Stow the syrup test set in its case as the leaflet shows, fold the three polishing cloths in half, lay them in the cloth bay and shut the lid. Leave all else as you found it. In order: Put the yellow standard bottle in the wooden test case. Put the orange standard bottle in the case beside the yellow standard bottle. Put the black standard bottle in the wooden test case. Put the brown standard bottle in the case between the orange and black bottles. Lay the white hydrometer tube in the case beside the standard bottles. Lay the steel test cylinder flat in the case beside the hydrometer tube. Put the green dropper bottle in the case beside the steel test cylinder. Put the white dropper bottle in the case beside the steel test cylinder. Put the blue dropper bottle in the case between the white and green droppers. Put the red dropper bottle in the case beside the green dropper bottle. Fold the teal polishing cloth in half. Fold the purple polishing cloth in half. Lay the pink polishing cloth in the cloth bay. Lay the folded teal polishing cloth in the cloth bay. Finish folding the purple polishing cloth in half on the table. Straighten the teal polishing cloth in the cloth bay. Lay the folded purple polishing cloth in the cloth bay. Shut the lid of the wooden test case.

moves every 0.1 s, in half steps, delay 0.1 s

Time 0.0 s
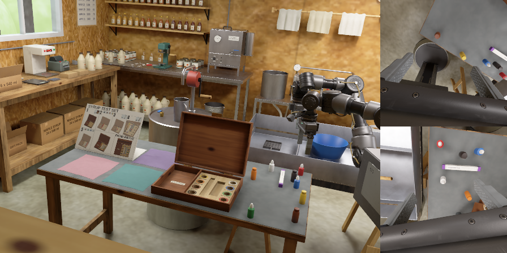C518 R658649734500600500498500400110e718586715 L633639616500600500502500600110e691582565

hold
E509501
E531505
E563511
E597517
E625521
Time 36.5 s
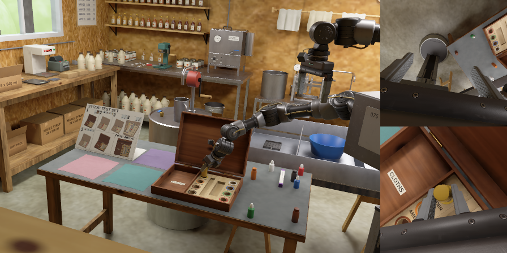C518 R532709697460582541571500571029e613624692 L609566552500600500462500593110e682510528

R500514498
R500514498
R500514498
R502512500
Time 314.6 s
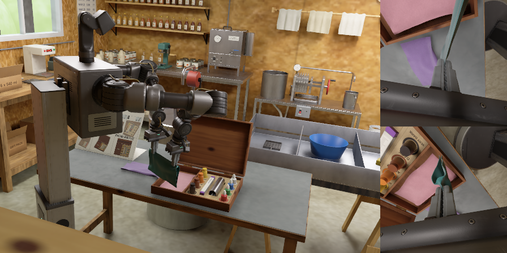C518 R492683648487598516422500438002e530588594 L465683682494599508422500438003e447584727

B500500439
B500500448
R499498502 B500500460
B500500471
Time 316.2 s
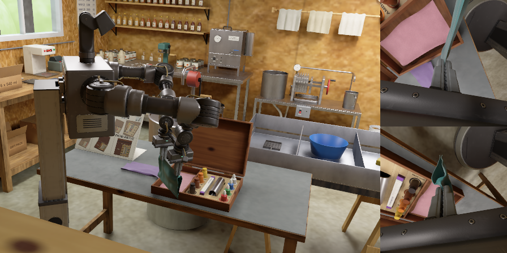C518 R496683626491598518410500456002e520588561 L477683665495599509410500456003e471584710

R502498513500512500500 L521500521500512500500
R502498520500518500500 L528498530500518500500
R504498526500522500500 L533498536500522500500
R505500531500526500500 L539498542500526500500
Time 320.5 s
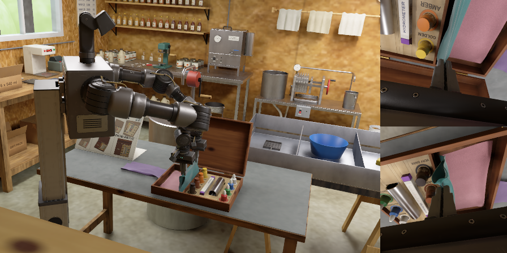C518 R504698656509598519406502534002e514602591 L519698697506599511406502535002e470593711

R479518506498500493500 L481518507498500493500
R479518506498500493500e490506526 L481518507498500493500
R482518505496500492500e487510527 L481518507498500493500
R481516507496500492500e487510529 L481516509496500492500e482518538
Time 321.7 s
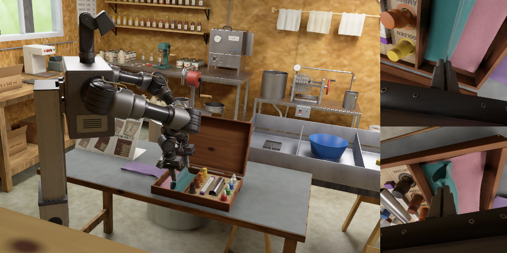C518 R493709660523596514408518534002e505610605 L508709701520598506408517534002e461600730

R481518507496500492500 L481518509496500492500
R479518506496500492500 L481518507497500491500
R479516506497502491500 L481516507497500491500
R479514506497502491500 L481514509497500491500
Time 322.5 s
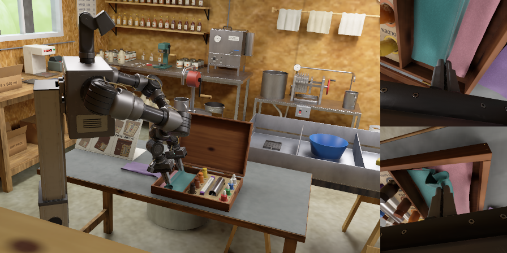C518 R485715663534593510410530533002e496617616 L500715704531595502410529533002e452606741

R479512506494500492500 L481514509497500491500
R481512507496500492500 L481514507497500491500
R484512505496500492500 L483510507496500492500
R487508502e479522508 L488508505498500493500
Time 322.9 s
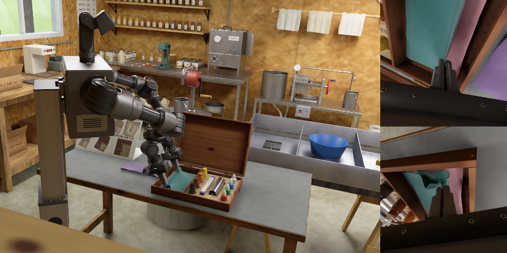C518 R482718665539592508412535532002e489621621 L496718705536593500412534532002e446610746

R491504501499500497500e488522498 L493504502
R496502499
L502500501
R501500498
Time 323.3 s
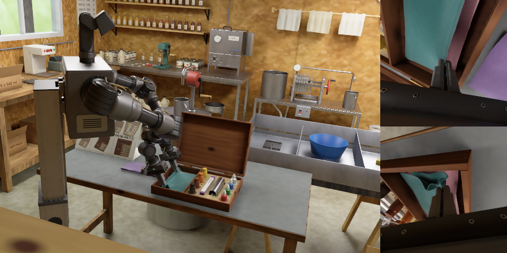C518 R480719665541591507413537532002e486624622 L495719706539592498413537532002e444612748

hold
hold
R498498499498500499517 L499498502500500500517
R498496499 L497496501
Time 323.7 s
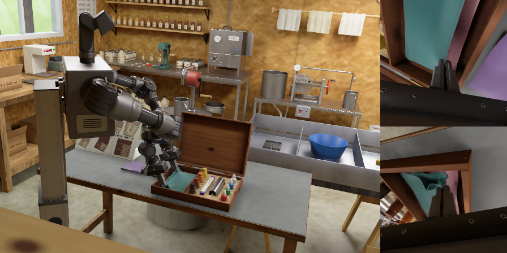C518 R480719665541591507413537532002e487624622 L495719706539592498413537532002e444612748

R497496501 L497494501
R497494501 L498494499
R497494501 L498494499
R497494501 L496494499
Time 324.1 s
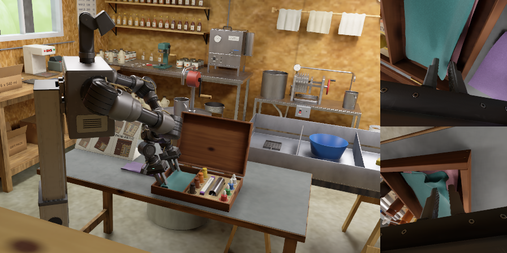C518 R479718665541591506413538531019e486624622 L494718706539592498413537532019e443611749

R497492501 L496494499
R496490501 L497490501
R494484500 L496484501
R493476502502500501503 L493476502500500500503
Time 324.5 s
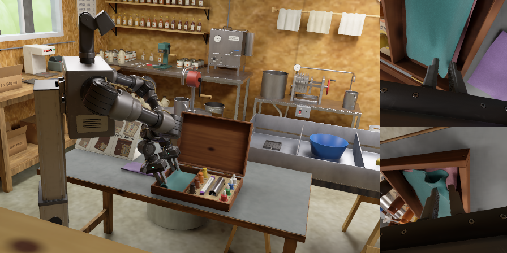C518 R479716666541591506413538531019e486623623 L494716707539592499413537532019e443610750

R493468502503500503500 L489468501501498503500
R494464500504498508503 L489464501504498508505
R494462494506494514500e537462482 L486462498505496516500e527462488
R497460489507492519500e551448472 L487460494506494521500e539458477
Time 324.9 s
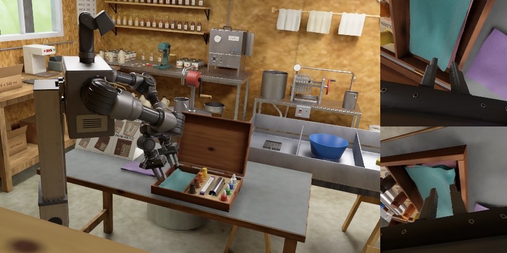C518 R477710666538592509411534531024e489621622 L492710707536593500412534532024e443606751

R505466478509488519500e561452454 L486464485506488521500
R512474470507482519506 L484474476504482520506
R520486456503474516500 L484486465503474516500
R529494448502470513500 L484494457502468513500
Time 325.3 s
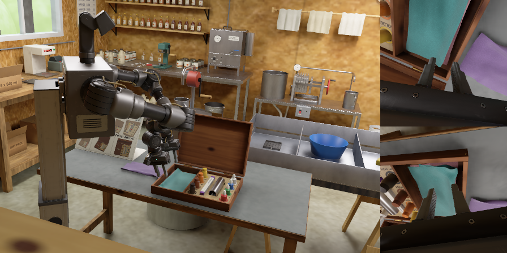C518 R478704662525595516405521523030e499612614 L489704704523597506405521524030e450600746

R535502442501466511500 L480502450501466511500
R537504442501464511500 L481504446501466511500
R537504442499464510500 L480506445499464510500
R536504446499464510503e531480413 L482504444499464510503
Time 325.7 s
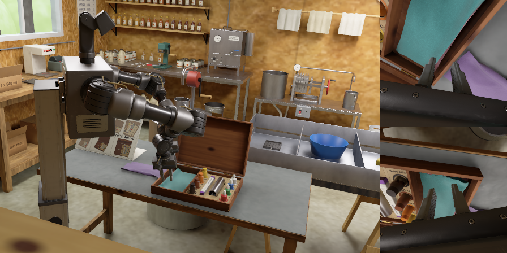C518 R485704650513597521401514500030e510609595 L485704694514598511401514501030e457602736

R535504448500464508500e525478422 L482504444497464510500
R535504448500464508500 L483504440497464510500
R535504450497464510500 L483504440497464510500
R536504453497464510500 L483506436495466509500e521510446
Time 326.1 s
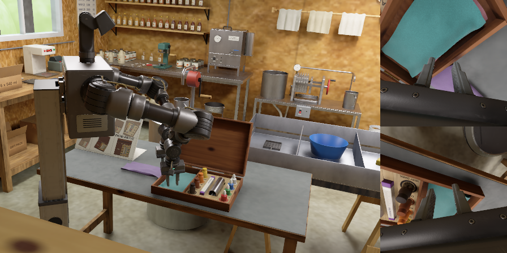C518 R492705640502597522403507476033e515606579 L482705683504599511403507476033e461606726

R533504456495466509500 L483504440496468507500e523496448
R530504459496470507500 L486504445496470507500e519498454
R522502469496476505500 L489502457496476505500
R514502481499484504500 L491502470497484503500
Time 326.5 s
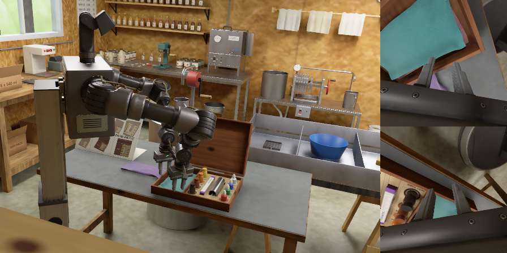C518 R499706631492598519411501455033e517602570 L479706671497600508411501455033e465607716

R507500492 L496500486499492502500
hold
R500500500
hold
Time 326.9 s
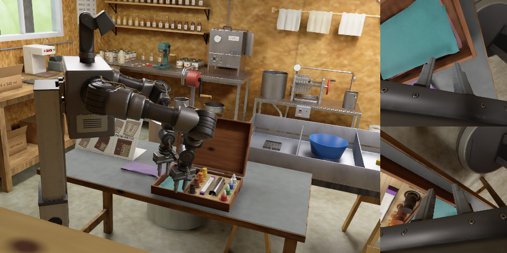C518 R500706629490598518413500451033e518601568 L478706668495600508413500451033e466608713

hold
L501504498500500500496
L501508496500500500492
L502514494
L500518494500500500492
L500522492
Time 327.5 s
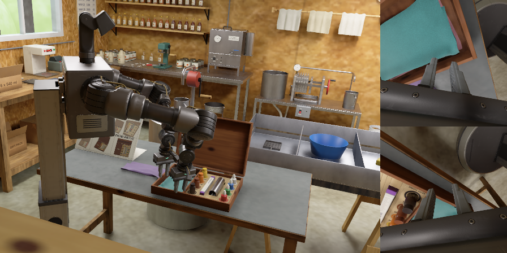C518 R500706629490598518413500451033e518601568 L478708667495600508413500450025e466609712

L503522490498500499493
L503520490
L502520492501500498496
L502520494
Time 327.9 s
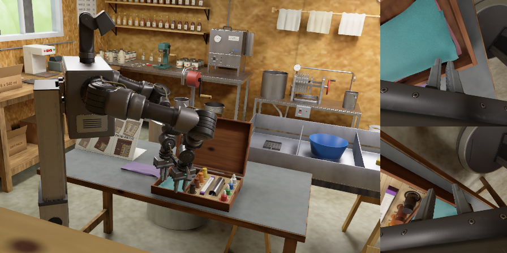C518 R500706629490598518413500451033e518601568 L479712666495600507413499450011e465612710

L502522494500500500497
L501524496
L501526498
L500528500
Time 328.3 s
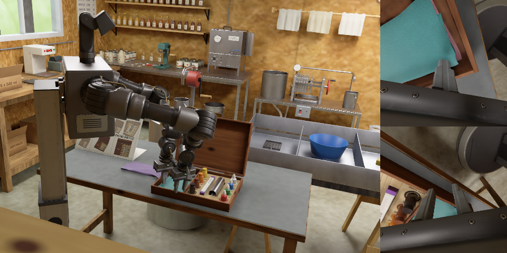C518 R500706629490598518413500451033e518601568 L479716665495600507413500450000e465615708

L500526500
L498520499
L498514499
L500510500
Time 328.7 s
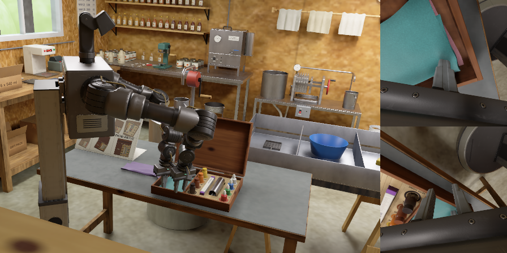C518 R500706629490598518413500451033e518601568 L479721665495600507413500450000e464618706

L499506502
L497504501
L493502502
L491502503
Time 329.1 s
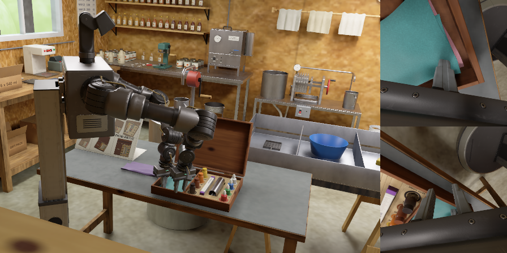C518 R500706629490598518413500451033e518601568 L479723665496600507413500451000e463619706

L488502505
L488500505
L488500505
L488502505
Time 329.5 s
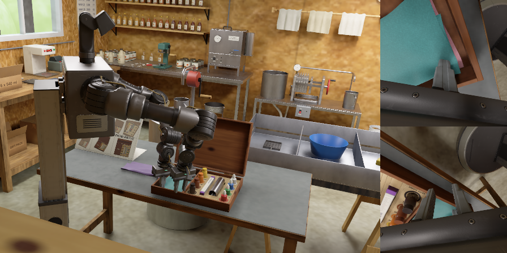C518 R500706629490598518413500451033e518601568 L477723665496600507413500450000e463620708

L488502505
L489500503
L492500504
L495502503
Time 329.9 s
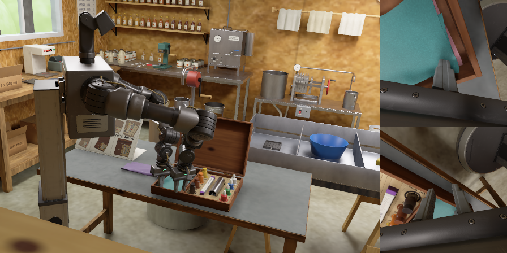C518 R500706629490598518413500451033e518601568 L475723666496600507413500450000e462620709

hold
hold
L501500498
L504500499
L509500497
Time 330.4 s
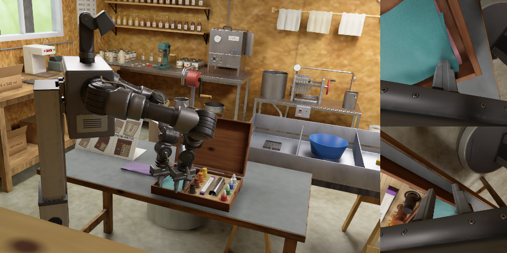C518 R500706629490598518413500451033e518601568 L475723666496600507413500450000e462620710

L512500495
L514502494
L514502496e506492487
L514500496
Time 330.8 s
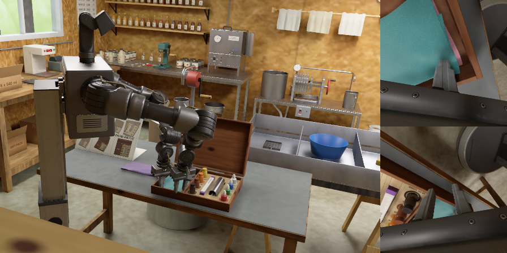C518 R500706629490598518413500451033e518601568 L477723665495600507413500451000e463620708

L514500496
L510498495
L508492496
L504486499
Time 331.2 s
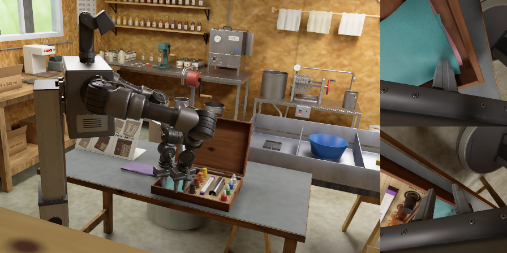C518 R500706629490598518413500451033e518601568 L479723665495600507413500450000e464619706

L502482501
L498476499
L496472499500502500500
L498474499500512500500
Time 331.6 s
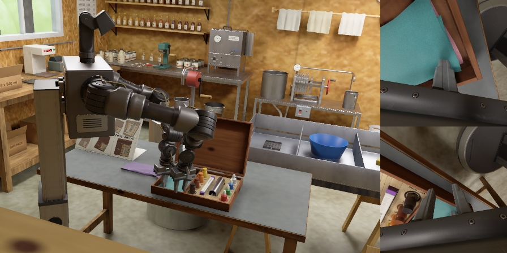C518 R500706629490598518413500451033e518601568 L479719664496600507413500450000e464617707

L498480499500522500500
L498486499500530500500
L496490499500534500515
L497490501500534500500
